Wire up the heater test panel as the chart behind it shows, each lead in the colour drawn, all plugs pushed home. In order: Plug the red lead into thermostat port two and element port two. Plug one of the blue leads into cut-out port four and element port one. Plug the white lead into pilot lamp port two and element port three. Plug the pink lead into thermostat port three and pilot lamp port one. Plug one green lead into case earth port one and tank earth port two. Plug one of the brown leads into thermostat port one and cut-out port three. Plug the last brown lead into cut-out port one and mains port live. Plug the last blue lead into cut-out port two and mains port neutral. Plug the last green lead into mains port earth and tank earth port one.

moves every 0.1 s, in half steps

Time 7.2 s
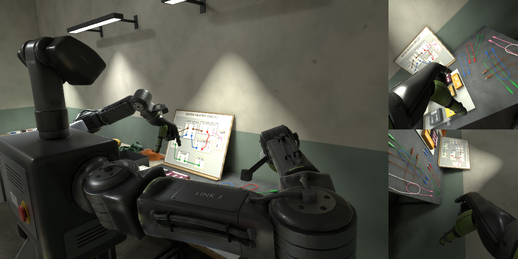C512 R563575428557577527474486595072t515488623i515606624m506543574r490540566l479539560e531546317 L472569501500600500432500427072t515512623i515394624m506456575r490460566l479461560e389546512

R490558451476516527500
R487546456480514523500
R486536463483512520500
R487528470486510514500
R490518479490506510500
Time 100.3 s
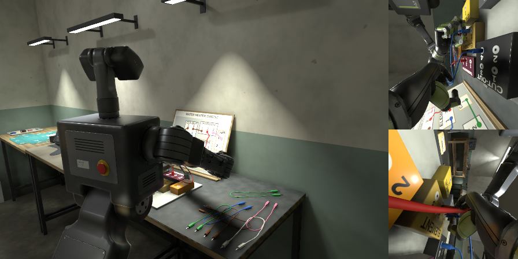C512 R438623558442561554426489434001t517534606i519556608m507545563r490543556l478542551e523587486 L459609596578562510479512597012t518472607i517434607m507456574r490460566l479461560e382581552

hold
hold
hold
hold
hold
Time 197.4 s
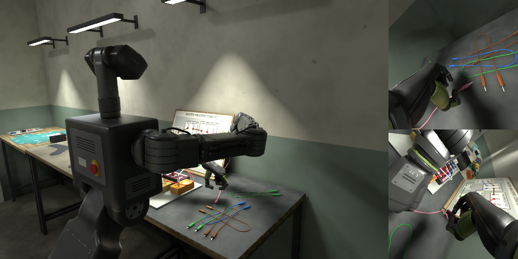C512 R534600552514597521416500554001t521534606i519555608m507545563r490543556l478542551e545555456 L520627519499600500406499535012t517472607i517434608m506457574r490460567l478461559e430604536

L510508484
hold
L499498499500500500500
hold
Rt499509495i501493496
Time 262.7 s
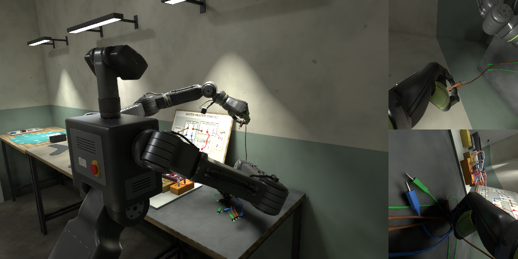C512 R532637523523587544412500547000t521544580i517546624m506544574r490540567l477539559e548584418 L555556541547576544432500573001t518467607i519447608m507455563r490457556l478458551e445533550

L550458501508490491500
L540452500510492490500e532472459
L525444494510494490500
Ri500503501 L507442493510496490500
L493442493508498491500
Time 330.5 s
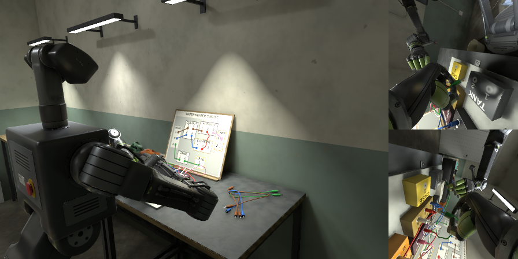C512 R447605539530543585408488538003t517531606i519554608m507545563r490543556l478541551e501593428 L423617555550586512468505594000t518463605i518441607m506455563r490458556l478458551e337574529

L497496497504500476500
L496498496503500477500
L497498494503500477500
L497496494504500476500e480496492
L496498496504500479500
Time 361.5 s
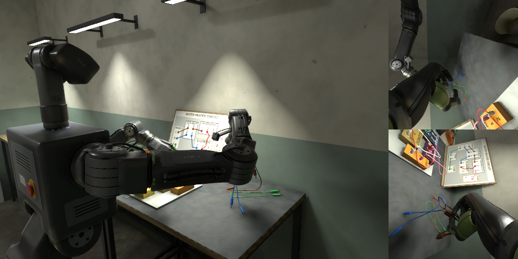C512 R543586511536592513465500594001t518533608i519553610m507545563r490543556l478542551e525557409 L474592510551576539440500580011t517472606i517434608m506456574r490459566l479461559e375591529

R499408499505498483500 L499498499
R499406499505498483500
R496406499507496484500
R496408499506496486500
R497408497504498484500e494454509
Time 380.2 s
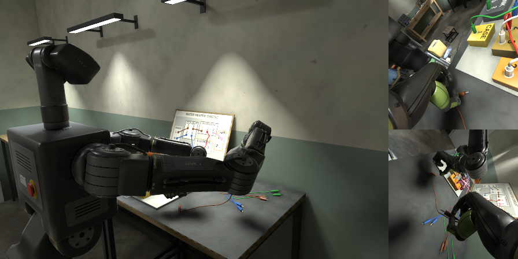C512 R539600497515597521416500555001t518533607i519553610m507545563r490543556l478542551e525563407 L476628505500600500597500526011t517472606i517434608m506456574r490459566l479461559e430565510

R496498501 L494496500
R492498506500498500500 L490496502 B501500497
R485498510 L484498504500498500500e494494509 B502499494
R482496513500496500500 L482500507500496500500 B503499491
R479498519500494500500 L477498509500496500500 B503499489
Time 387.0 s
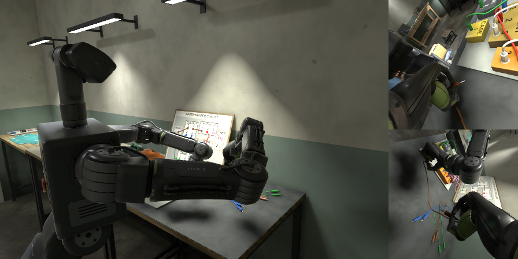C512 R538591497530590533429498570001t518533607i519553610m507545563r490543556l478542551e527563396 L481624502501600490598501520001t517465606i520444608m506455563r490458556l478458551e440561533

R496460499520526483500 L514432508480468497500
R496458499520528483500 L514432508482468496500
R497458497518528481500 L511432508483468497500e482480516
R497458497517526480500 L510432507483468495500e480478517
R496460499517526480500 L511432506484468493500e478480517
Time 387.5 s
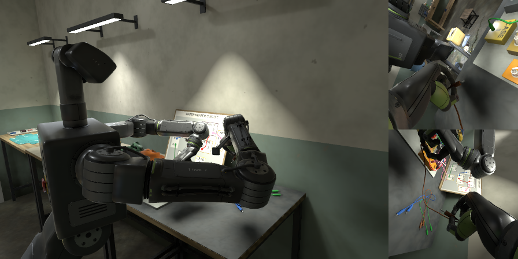C512 R539579497553576537448495585001t518533607i519553610m507545563r490543556l478542551e529561386 L486605505511596475588503548001t517465606i520444608m506455563r490458556l478458551e434556539

R496460499515528479500 L511434506483468495500e473484516
R496458499514528477500 L513432507483468492500e473484516
R497458500514528477500 L513434507484468490500e470486516
R497462500513528479500 L511434506484468490500e472490514
R499458499511528477500 L513432507484468487500e469488514
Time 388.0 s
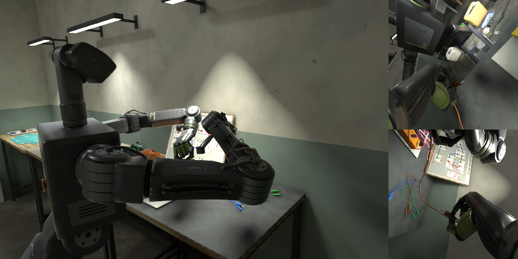C512 R539568497576558529471491595001t518533607i519553610m507545563r490543556l478542551e529560388 L490586506528590466569506572001t517465606i520444608m506455563r490458556l478458551e425552543

R497462497510528476500 L514436508486468486500e472486514
R493468499508526477500 L517442508487468487500e470490513
R492476500505520483500 L523448511487468487500e477492509
R492488500503512489500 L531460514489468486500e482498507
R493498499500506494500 L540472519490466485500e483504506
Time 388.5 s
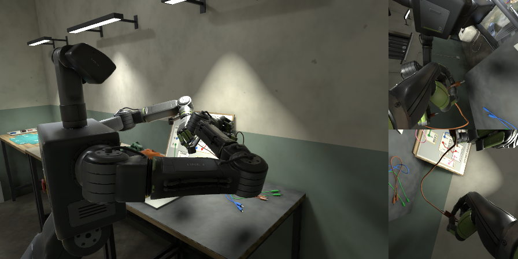C512 R538562497588544517486489598001t518533607i519553610m507545563r490543556l478542551e528559396 L498572511549581468545508589001t517465606i520444608m506455563r490458556l478458551e417549547

L547480521490466485500e487504504
L551492525491468483500
R500498497 L557494528493468482500
L558498529493466482500
L558498526494466483500
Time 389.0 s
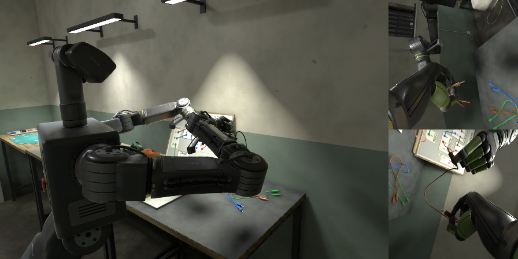C512 R538562497588544517487489599001t518533607i519553610m507545563r490543556l478542551e528559396 L514571520569570481516511598001t517465606i520444608m506455563r490458556l478458551e416552547

L554496525497468483500e500506500
L551496522497470483500
L537496517498478487500
L524498510500486492500
L511498503500492494500
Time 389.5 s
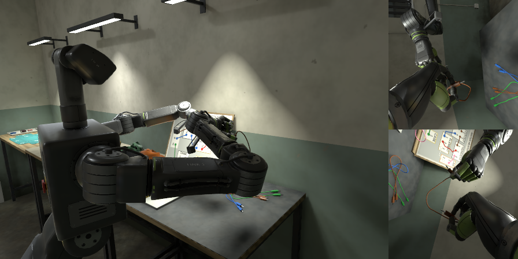C512 R538562497588544517487489599001t518533607i519553610m507545563r490543556l478542551e528559397 L525570526579561496496512599001t517465606i520444608m506455563r490458556l478458551e416554547

hold
hold
Lt502491496r500499500
hold
L500498497
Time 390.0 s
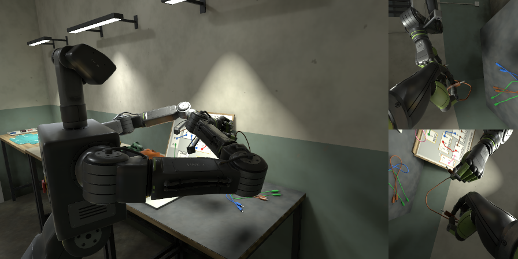C512 R538562497588544517487489599001t518533607i519553610m507545563r490543556l478542551e528559397 L525570526579561496496512599001t518465606i520444608m506455563r490457556l478458551e416554547

R501498496
R503498494
hold
R499498496
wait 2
B501501503
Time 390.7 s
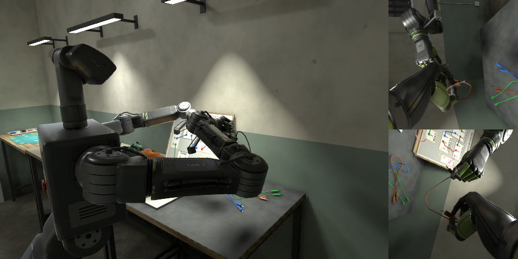C512 R538562497588544517487489599001t518533607i519553610m507545563r490543556l478542551e528559396 L525570526579561496496512599001t518465606i520444608m506455563r490457556l478458551e416554547

B505503512
B511506526
B516510541
B521514553
B525516562
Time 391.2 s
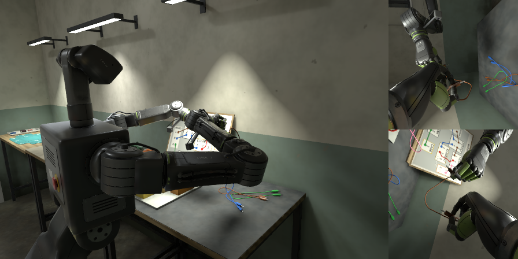C512 R534562513586544525478489597001t518533607i519553610m507545563r490543556l478542551e533559417 L518570541579561504486511598001t518465606i520444608m506455563r490457556l478458551e405554554

B527518568
B527519572
B527519571
B526518568
B524516561
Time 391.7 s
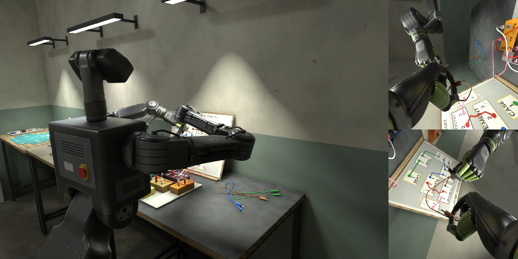C512 R507562563576544549451489586001t518533607i519553610m507545563r490543556l478542551e536559466 L484570585575561526459512590001t518465606i520444608m506455563r490457556l478458551e375554563

B520513552
B516510540
B511507527
B505503512
Lt503491496
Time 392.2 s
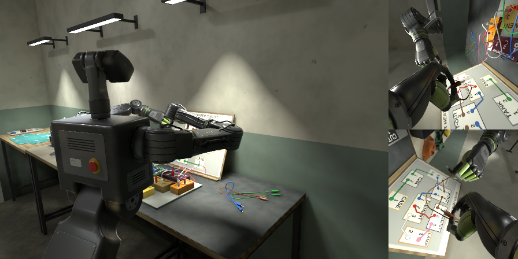C512 R490562583568544558440489579001t518533607i519553610m507545563r490543556l478542551e532559490 L465570602571561536447512584001t518465606i520444608m506455563r490457556l478458551e359554565

hold
hold
hold
hold
hold
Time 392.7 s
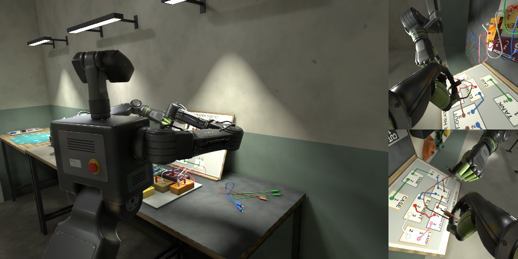C512 R491562582568544558440489579001t518533607i519553610m507545563r490543556l478542551e532559490 L465570601571561536447512584001t520466606i520445608m506455563r490457556l478458551e360554565

hold
hold
hold
hold
R496516493 L497516494
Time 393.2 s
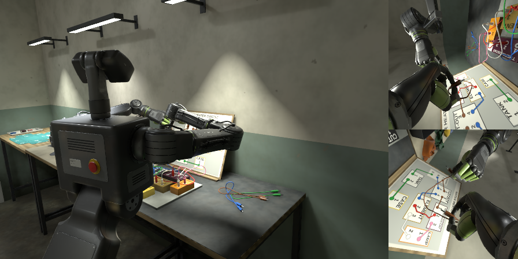C512 R491562582568544558440489579001t518533607i519553610m507545563r490543556l478542551e532559490 L465570601571561536447512584001t520466606i520445608m506455563r490457556l478458551e360554565

R491536489 L493538487
R487562482 L487564482
R481580476 L484582476e476538490
R479590473 L483594475e477542489
R479590473 L481596473e479542487
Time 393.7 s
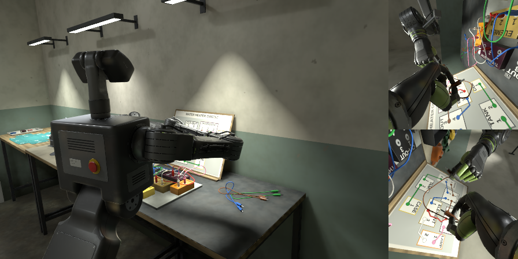C512 R487577579568544558440489579001t518533607i519553610m507545563r490543556l478542551e532570488 L462586597571561536447512584001t520466606i520445608m506455563r490457556l478458551e354563563

R480588475 L481596473
R483578478500502500500 L483592475
R486560483 L487586479
R491538489e496518496 L491574486e500532492
R497516492 L497556492
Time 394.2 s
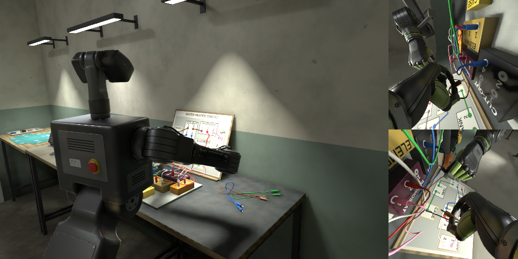C512 R482599573569544558440489579001t518533607i519553610m507545563r490543556l478542551e529582485 L458614591571561536447512584001t520466606i520445608m506455563r490457556l478458551e350575559

R501504496 L499538496
L500518497t499490495i500509495
L501504499
hold
R500496497
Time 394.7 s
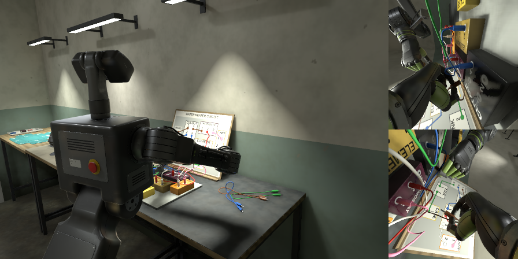C512 R482600573569544558440489579001t518533607i519553610m507545563r490543556l478542551e529582485 L458620591571561536447512584001t518465606i519444608m506455563r490457556l478458551e350577558

hold
hold
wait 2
Rt502509495 L501496496
L504496496
hold
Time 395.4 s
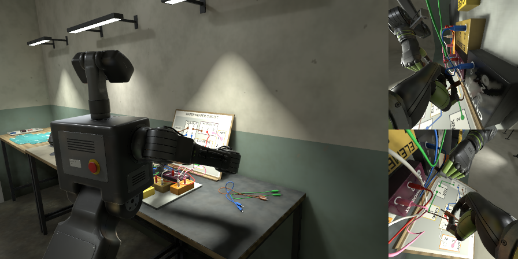C512 R482599573569544558440489579001t519533608i519553610m507545563r490543556l478542551e529582485 L458619591571561536447512584001t518465606i519444608m506455563r490457556l478458551e350577558

hold
hold
hold
hold
hold
L496500499
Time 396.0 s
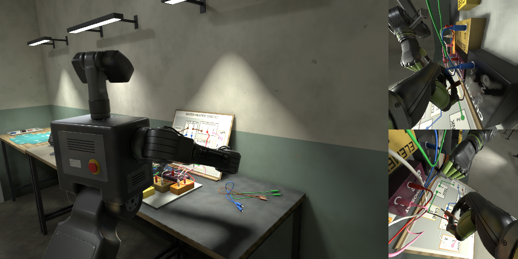C512 R482599573569544558440489579001t520533608i519553609m507545563r490543556l478542551e529582485 L458619591571561536447512584001t518465606i519444608m506455563r490457556l478458551e351577558

L490502502
L487504504
L489502503
hold
hold
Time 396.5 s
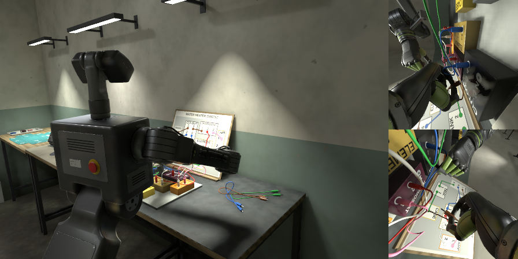C512 R482600573569544558440489579001t520533608i519553609m507545563r490543556l478542551e529582485 L455621592571561536447512584001t518465606i519444608m506455563r490457556l478458551e349578558

hold
L500498497
L500498497
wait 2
L499502496
L499508496
L499508496
L501506496
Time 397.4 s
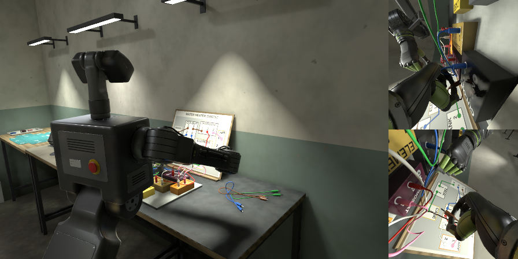C512 R482600573569544558440489579001t520533608i519553609m507545563r490543556l478542551e529582485 L455622592571561536447511584001t518465606i519444608m506455563r490457556l478458551e349579557

Rt499509495 L500504497
hold
L497500494
L496498493
L491496492
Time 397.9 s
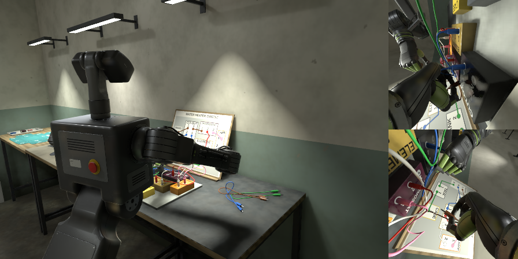C512 R482600573569544558440489579001t519533608i519553609m507545563r490543556l478542551e529582485 L455623591571561536447512584000t517465606i519444608m506455563r490457556l478458551e349579557

L489496492
L487496490
L487498487
L487498487
L487500490
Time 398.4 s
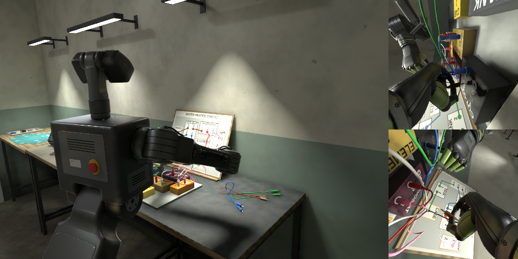C512 R482600573569544558440489579001t519533608i519553609m507545563r490543556l478542551e529582485 L452622589571561536447511584000t516465606i519444608m506455563r490457556l478458551e345578556

L491502492
L496504493
L499506496
L497506497
L500508497
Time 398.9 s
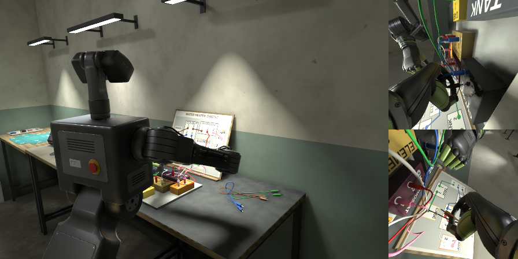C512 R482599573569544558440489579001t519533608i519553609m507545563r490543556l478542551e529582485 L451622589571560536447511584001t516465606i519444608m506455563r490457556l478458551e344578555

L500508497
hold
hold
hold
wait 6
L497504497t503487494i502512493
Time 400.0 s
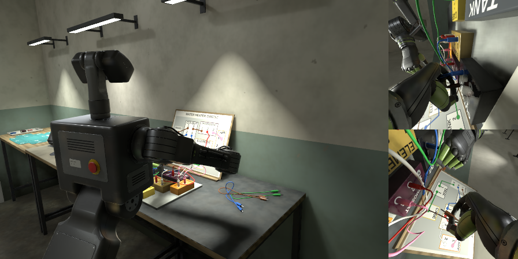C512 R482599573569544558440489579001t519533608i519553609m507545563r490543556l478542551e529582485 L451623589571561536447511584001t516465606i519444608m506455563r490457556l478458551e344579555

Lt504479487i504519486m500500501r500500501l501500501
L496508499t506473481i505525480
L497514500i503525479r500500499e504500501
L499516499m500500499r500500499l500500499
L499520499i506526478
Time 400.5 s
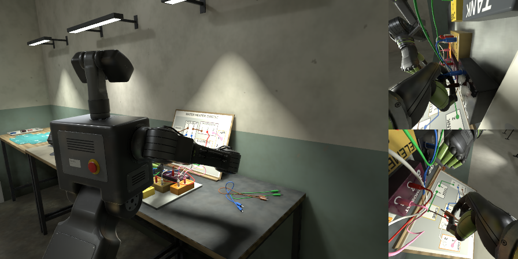C512 R482599573569544558440489579001t519533608i519553609m507545563r490543556l478542551e529582485 L450624589571560536447512584000t514464605i519443609m506455563r490457556l478458551e344578555

L499524499t507474481
L497526497
L497524497
L496518499
L497518497
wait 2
L500518497
hold
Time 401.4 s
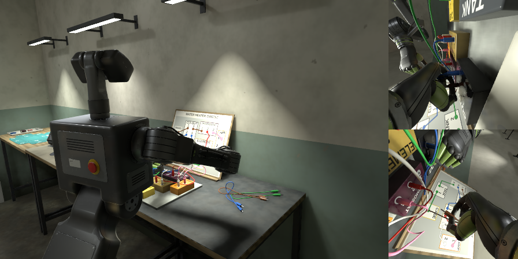C512 R482599573569544558440489579001t519533608i519553609m507545563r490543556l478542551e529582485 L450625589571560536447512584000t514463605i518443609m506455563r490457556l478458551e345580555

hold
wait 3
R499500501500492500500 L500510497t507477485i506525482
R496500504499484501500 L500502497t506479487i505523484
R493500504496478504500 Lt506485492i504516489m500500502r500500502l500501501
R490500504493472510500 L500502497t505498499i501502496m500501506r500502506l500501503
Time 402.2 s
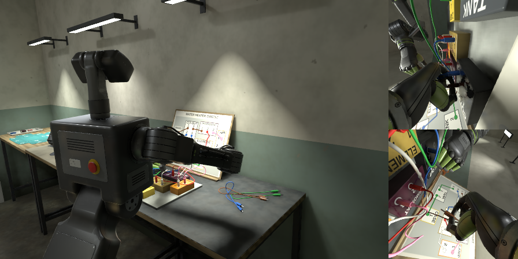C512 R481600574562546564433489573001t519533608i519553609m507545563r490543556l478542551e532580482 L450625589571561536447512584000t514463606i518443609m506455563r490457556l478458551e345579555

R489498506487468513500 Lt504507501i499492499m500503509l501503506
R490498507485468516500 Lt503509502i499490499m500501505r500502507l501502507
R490498507482470516500 Lt502510502i499490500m500500502
R490500504480470514500e520446497 L499494499t500504500i499496500m500499504r500500502
R489500503480470514500e514434506 L490484493r500500502l500500501
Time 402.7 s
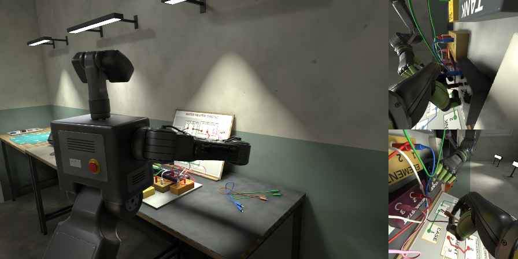C512 R477601576535562570415489552001t519533608i519553609m507545563r490543556l478542551e538570479 L450626589571561536447511584013t518474607i517433607m506457571r490460565l479461559e344579555

R490500504479470513500e509428511 L483472489r500500501
R489498506482470510500e502426516 L480458483501498499500t500499500i500501501
R487498504486472509500 L481450482503496497500
R487500504487472507500e490440518 L484442482504492493500e465470488
R490500504490474504500e490476516 L490434476506488491500i500501500
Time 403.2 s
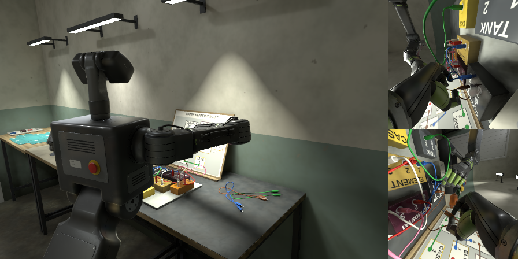C512 R473602578511575565405489529001t519533608i519553609m507545563r490543556l478542551e538551483 L445614585571558540444511582012t518472607i517433608m506457574r490460566l478461559e336573552

R489500506493474501500e492514511 L496430473508486489500i500501499
R486502503496468501500e489542514 L495440456510486487500
R484502504499464501500 L492450436511484486500
R484500504504464501500 L492468436510486487500
R484500504510464501500 L495484453506490491500
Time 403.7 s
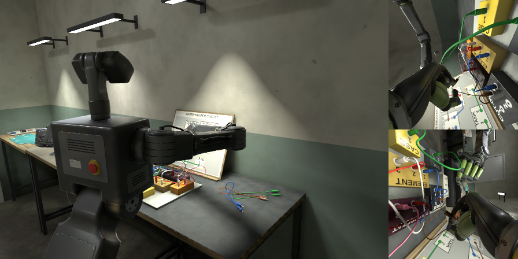C512 R469603581492577564401489501001t519533608i519553609m507545563r490543556l478542551e535561486 L443600574570546555434511575011t518472607i517434608m506457574r490460566l478461559e324566546

R486502506513466501500 L498496473501496496500
R487502507514468500500 L501498490
R487500507516468501500
R487500507516468504500
R487500507513468504500
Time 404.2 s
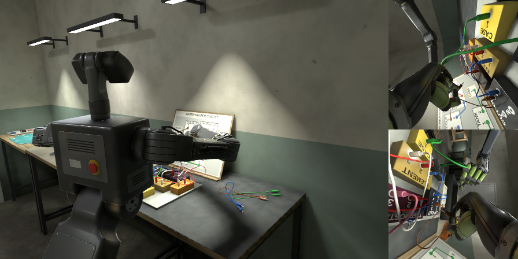C512 R464603583469568567406488469001t519533608i519553609m507545563r490543556l478542551e528572491 L443600571570544556433511574011t518472607i517434608m506457574r490460566l478461559e323565545

R486500506513466504500e462510530
R486502506510466504500t499509494
R487504507507466504500
R483518503504470501500
R479534496503474500500
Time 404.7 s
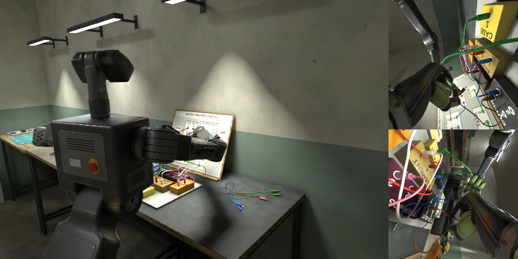C512 R459605585447561559421488440001t519533608i519553610m507545563r490543556l478542551e516574500 L443600571570544556433511574011t518472607i517434608m506457574r490460566l478461559e323565545

R479546487500482500500
R483550483500492500500
R489544483
R490536485
R494520489
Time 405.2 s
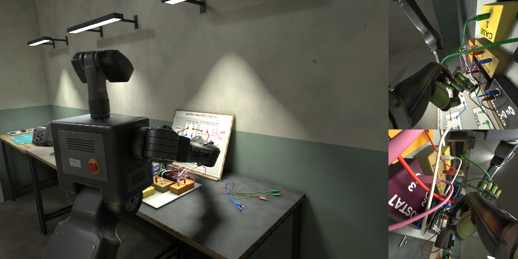C512 R454617582442561554426488434001t519533608i519553610m507545563r490543556l478542551e511580501 L443600571570544556433511574011t518472607i517434608m506457574r490460566l478461559e323565545

hold
hold
hold
R504502496
R507506490e506498500
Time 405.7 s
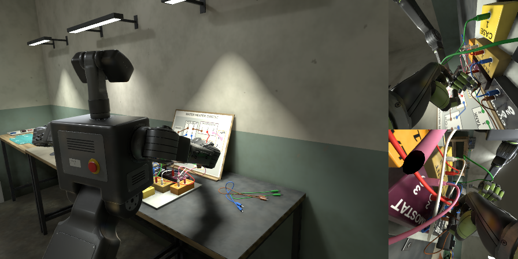C512 R454620581442561554426488434001t519533608i519553610m507545563r490543556l478542551e511581500 L443600571570544556433511574011t518472607i517434608m506457574r490460566l478461559e323565545

R508508489
R508506489500500500500
R506504491
R501500496
hold
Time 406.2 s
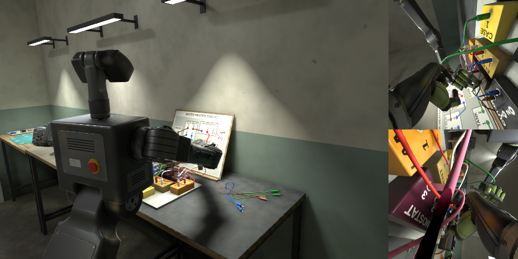C512 R455621579442561554426488434001t519533608i519553610m507545563r490543556l478542551e513581499 L443600571570544556433511574011t518472607i517434608m506457574r490460566l478461559e323565545

hold
hold
R501498499
R501500499
R501502499
R500504497
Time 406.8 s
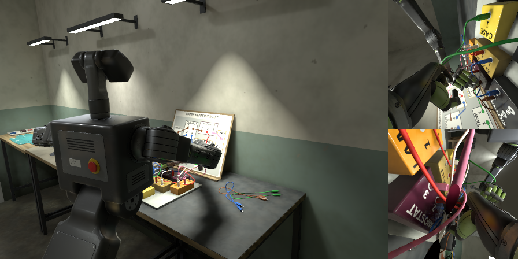C512 R455622580442561554426488434001t519533608i519553609m507545563r490543556l478542551e512581499 L443600571570544556433511574011t518472607i517434608m506457574r490460566l478461559e323565545

R500504497
R501502496
R503500494
R506498491
R506498489
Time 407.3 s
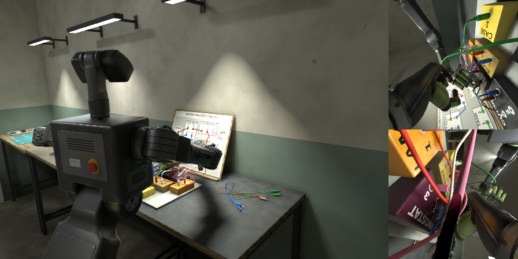C512 R456622579442561554426489434001t518533607i519553610m507545563r490543556l478542551e513581499 L443600571570544556433511574011t518472607i517434608m506457574r490460566l478461559e323565545

R506498486
R507498484
R507498482
R507500482
R508500483
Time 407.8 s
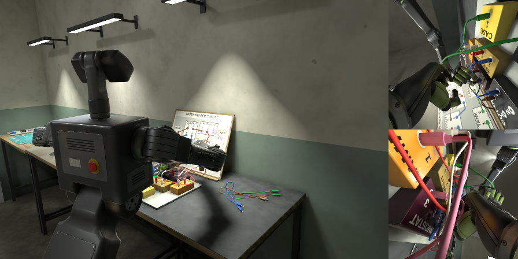C512 R457621576442561554426489434001t516533608i519553610m507545563r490543556l478542551e516582496 L443600571570544556433511574011t518472607i517434608m506457574r490460566l478461559e323565545

R506502486
hold
R503506494
R501508496
R501508496
